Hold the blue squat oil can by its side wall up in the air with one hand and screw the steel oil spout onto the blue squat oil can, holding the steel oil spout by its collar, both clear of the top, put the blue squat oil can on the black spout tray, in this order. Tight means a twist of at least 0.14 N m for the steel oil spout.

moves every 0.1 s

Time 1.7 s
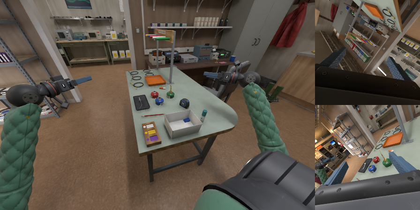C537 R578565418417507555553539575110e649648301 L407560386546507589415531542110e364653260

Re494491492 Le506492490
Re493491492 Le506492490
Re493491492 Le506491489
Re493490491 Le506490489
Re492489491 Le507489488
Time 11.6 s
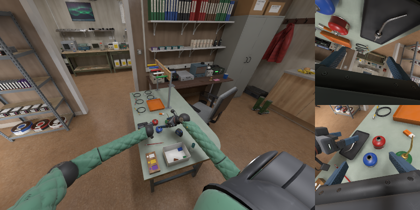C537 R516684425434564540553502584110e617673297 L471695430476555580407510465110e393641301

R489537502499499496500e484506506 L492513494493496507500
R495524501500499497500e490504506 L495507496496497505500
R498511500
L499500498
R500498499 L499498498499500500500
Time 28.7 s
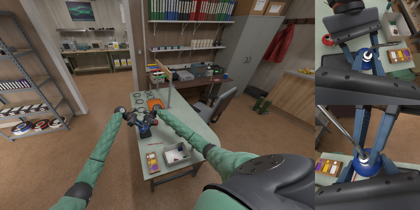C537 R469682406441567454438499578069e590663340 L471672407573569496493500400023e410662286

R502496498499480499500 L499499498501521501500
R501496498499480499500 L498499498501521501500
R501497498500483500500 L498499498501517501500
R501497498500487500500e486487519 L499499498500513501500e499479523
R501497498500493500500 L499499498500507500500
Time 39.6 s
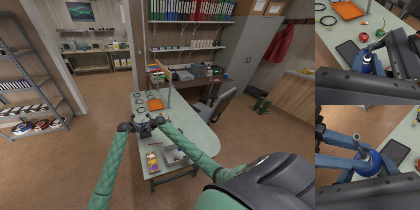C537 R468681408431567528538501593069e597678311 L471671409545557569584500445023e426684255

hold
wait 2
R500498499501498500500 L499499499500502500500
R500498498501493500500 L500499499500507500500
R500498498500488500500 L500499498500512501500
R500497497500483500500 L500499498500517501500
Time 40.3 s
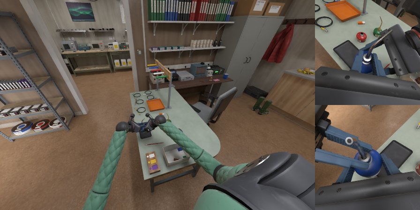C537 R468681409429567521529500596069e599675315 L471671409552557564578500437023e421682257

R500497497500481500500 L500499498500519501500
R500497497500480500500 L500498498500520500500
R501497496500480500500e499487524 L500498497500520501500
R501496496501479500500e495488524 L500497496500521501500
R501497496501479500500e492489524 L500498496500521501500
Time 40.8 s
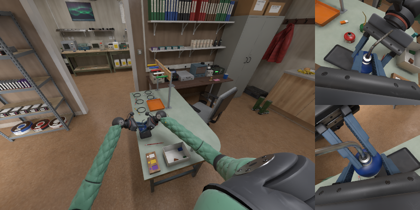C537 R468682407426567495493500600069e602668327 L472671408571557542551500414023e409675266

R501497497500479500500 L500498497500520501500
R501497497500479500500 L500498497500520501500
R502497497500480500500 L500498497501520500500
R502497497500479500500 L500498497501521500500
R501497497500479500500 L499498497500521501500
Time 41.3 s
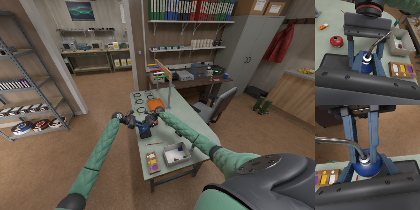C537 R469681406432567469458499591069e598662338 L473671407581557514516500401023e405666278

R501497497499479499500 L499498497500521501500
R501497497499480499500e476491523 L499498497501520500500
R502497498500479500500 L499498497501521500500
R501498497500480500500 L499499497500520501500
R501497498500481500500 L499498497500519501500
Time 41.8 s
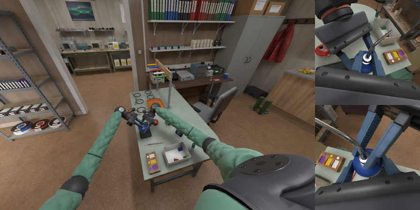C537 R469681405449567446427500569069e589656348 L473671406580557483479500402023e405656292

R501497498500484500500 L499498497500515500500
R501497498500490500500 L499498497500510500500
R501498498500495500500 L499498497500505500500
hold
R500497499
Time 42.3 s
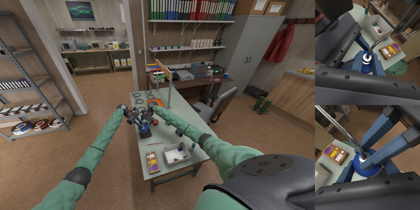C537 R470681404459567438417500555069e585654352 L473671406577557470463500407023e406651297

hold
L499499499500500500510
hold
hold
hold
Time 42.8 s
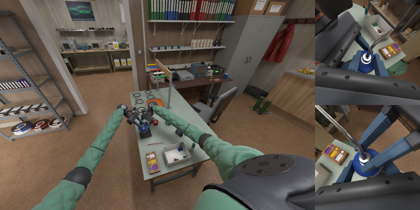C537 R470681405459566438417500555069e585654352 L472671406577557470463500407033e407651297

R499498498501502500500 L499498498501498501500
R499498498501507500500 L500497499501493500500
R499498499500513500500 L500497499500488500500
R499498499500517500500 L500498499500484500500
R499499499500519500500e508511484 L500497500500481500500
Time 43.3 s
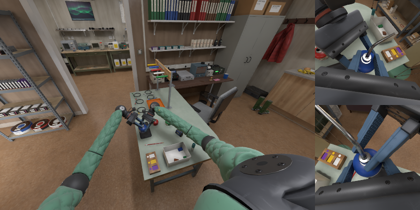C537 R469681405449567446427500568069e590656348 L472671406580558483478500402033e405656291

R499498500500520500500 L500498500500480499500
R498499500500520500500 L500498500500479499500
R499499500500520500500 L500499500500480500500
R499499500500520501500 L499499500500480500500
R499499500500521501500e507512480 L499499500500480500500
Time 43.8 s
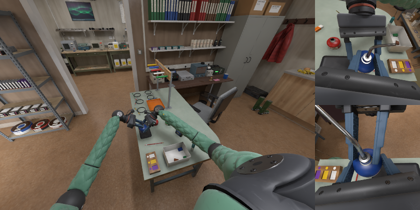C537 R469681406433567467456500590069e598661339 L472671407581558513515500401033e404666278

R499498500500520500500 L500498500501480499500e510516480
R499498500500520500500 L500498500501480499500
R499498500500520500500 L500499500500480500500
R499499499500520500500 L499498500500480500500
R499498500501520500500e499513481 L499498500500480500500
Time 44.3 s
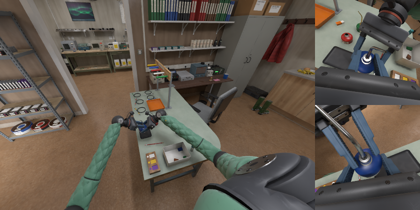C537 R468681407426567494492501600069e603666328 L472671408571557541550500414033e408674266

R499498501501520500500 L499499500500480500500
R499499500500520500500 L499499500500480500500
R500498500500520500500 L499499500501480500500e526513486
R500499500501519500500 L499500500501481500500
R500499499501516500500 L499500499500484500500
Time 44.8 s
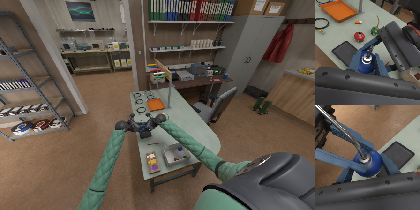C537 R469681408428567521528500596069e602673317 L471671409552557564578500437033e418682257

R499498499500511500500 L499499499500489500500
R500499500500505500500 L499498499500495500500
L499499499
hold
L500498499501500500484
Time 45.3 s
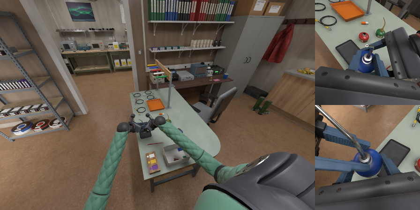C537 R469681409431567528538500593069e599676313 L471671409545557568583500445033e423683255

L500498498
L500498498500500500500
hold
hold
L499499499
R499498498500498500500 L499499499500502500500
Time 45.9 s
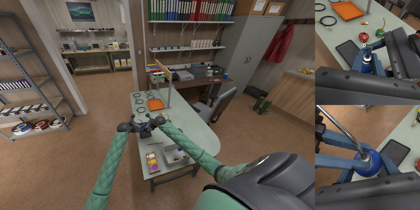C537 R468681409431567528538500593069e599676314 L471671409545557569583500445023e423683255

R499498497500493500500 L500499498500507500500
R500497497501487500500e505490517 L500498498500512500500
R500498497501483500500 L501499498500517500500
R500498497500481500500 L501499498500519501500
R500498497500480500500 L501499498500520501500
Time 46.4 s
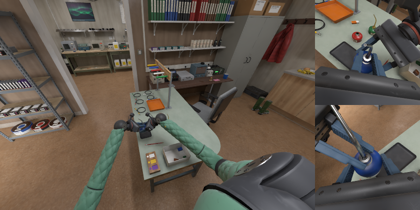C537 R468681408426566511515500599069e603670322 L472671409560557556568500427023e413679260

R501497497501479500500 L501498497500520501500
R501496496501479500500 L500497497500520500500e487483525
R501497496500480500500 L500498497500521500500
R501497496500480500500e487491523 L500498496500521501500
R501497496500479500500e484491523 L499498497500520501500
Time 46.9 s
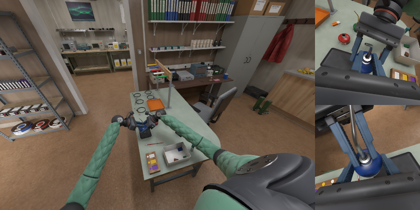C537 R468681407427566484479500598069e602664333 L472671408576557531537500407023e405671271

R501497497500479499500e482490524 L499498497500520501500
R501498497500480499500 L499499497501520501500
R501498497500479500500 L499499497501521501500
R501497498500479500500 L499498497500521500500
R501497498500480500500 L499498497500520500500
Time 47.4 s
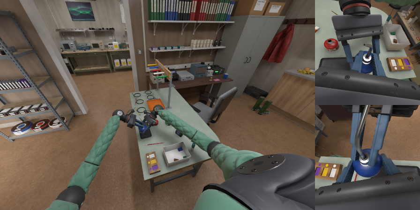C537 R469682406438567459444499583069e596659343 L473671407582557501501500400023e403662283

R501497498500480500500 L499498497501520500500
R502497497500480499500 L499498496500521501500
R501497498500481499500 L499498496500520501500
R501498498500484500500 L499499497500516500500
R501498499500489500500 L499499497500510500500
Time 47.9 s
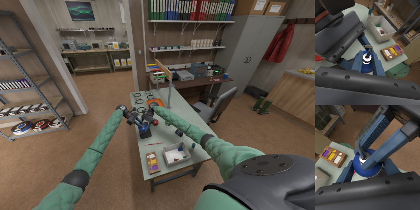C537 R469681405456567440420500559069e587653352 L472671406578557473467500405023e405651296

L500498498500505500500
hold
hold
hold
L499499498500500500510
